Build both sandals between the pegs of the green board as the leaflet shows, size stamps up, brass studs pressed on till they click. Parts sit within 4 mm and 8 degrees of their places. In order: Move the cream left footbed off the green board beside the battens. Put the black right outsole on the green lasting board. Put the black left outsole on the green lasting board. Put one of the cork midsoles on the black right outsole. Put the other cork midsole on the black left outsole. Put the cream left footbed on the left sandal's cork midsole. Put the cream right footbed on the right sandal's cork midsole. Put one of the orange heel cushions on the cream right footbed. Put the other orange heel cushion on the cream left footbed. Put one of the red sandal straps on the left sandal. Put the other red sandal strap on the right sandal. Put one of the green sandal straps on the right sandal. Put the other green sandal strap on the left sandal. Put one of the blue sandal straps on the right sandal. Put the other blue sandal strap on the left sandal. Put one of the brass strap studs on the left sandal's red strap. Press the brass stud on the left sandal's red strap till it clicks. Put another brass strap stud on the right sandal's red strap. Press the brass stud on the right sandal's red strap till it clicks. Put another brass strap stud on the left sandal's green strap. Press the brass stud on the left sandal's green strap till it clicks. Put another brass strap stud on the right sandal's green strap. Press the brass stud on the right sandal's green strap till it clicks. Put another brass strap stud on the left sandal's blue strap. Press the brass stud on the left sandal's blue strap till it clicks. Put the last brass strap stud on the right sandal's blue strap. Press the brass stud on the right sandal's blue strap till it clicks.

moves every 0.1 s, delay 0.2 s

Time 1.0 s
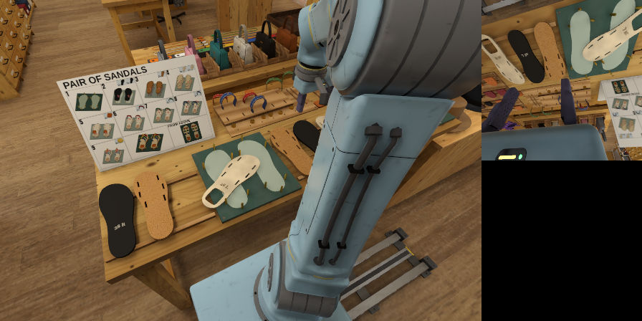C550 R539597374500600500410500457072e530519298

hold
R494502498500503500500
R484504496500508500500
R474513493500512500500
R466525491500516500500
R462532490500519500500
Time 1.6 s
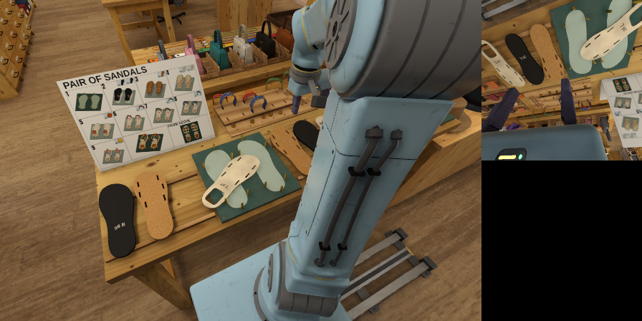C550 R534598373500600500406500465072e529519297

R460534489500519500500
R461533489500519500500
R461534489500519501500
R461534489500519501500
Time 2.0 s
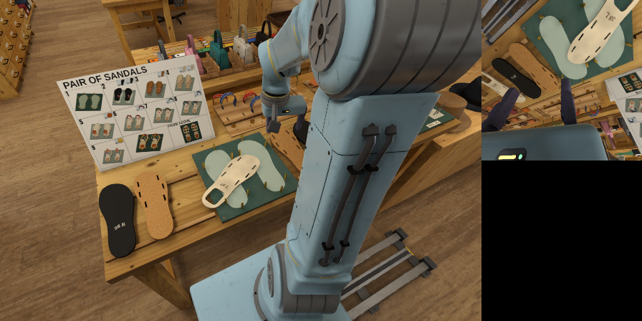C550 R517612368501600500400501491072e526519299

R462533489500519500500
R462533490500519500500
R461533490500519500500
R461534489500520500500
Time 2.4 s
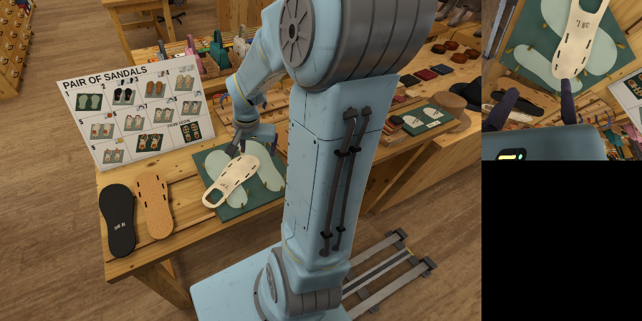C550 R500628363500600500402500520072e521521306

R461534489500519500500
R466530490500517501500
R473523492500514501500
R483514495500509500500
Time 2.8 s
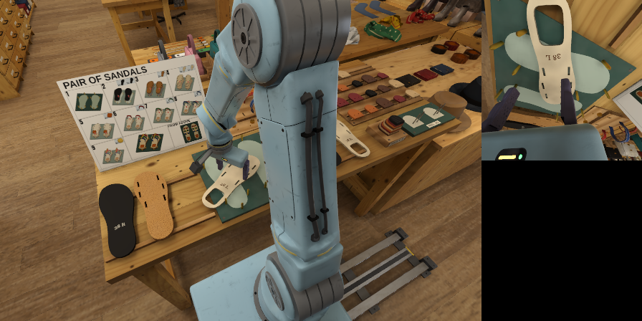C550 R483642359500600500412500547072e511526316

R493506499
R499501500
hold
hold
